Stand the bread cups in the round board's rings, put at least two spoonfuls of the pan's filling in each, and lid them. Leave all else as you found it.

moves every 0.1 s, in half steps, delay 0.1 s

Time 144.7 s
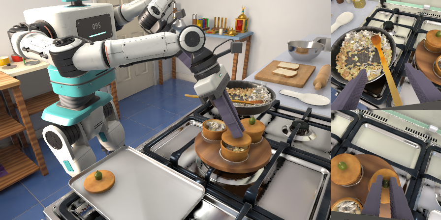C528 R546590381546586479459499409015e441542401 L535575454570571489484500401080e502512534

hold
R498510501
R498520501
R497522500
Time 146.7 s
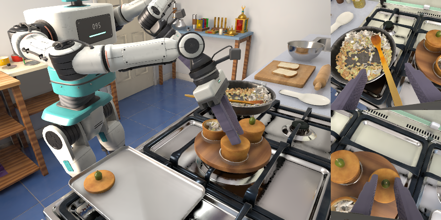C528 R546593381546586479459499409034e440544400 L535575454570571489484500401080e502512534

R441436495501508502496
R416464484501512502500e435482448
R400498477501516502500
R390516472501518502500
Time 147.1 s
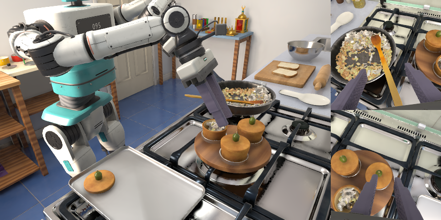C528 R534580380545586476454500411034e430538392 L535575454569571489484500401080e502512534

R390518472503518503500
R392518474503518503500
R392518474503518503500
R392518474503518503500
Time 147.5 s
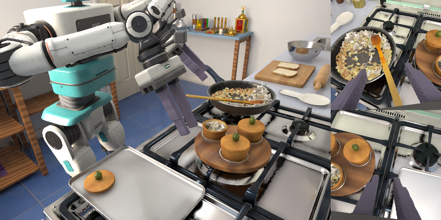C528 R508583374541586470441500419030e405541380 L535575454569571489484500401080e502512534

R389518474503518503500
R390518472503518503500
R392518474503518503500
R392518474503518503500
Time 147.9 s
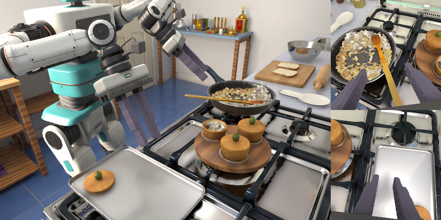C528 R484587368536587466431501428030e385543377 L535575454569571489484500401080e502512534

R393518475501516502500
R400524477501516502500
R412532480503514503500
R448538489503508503500
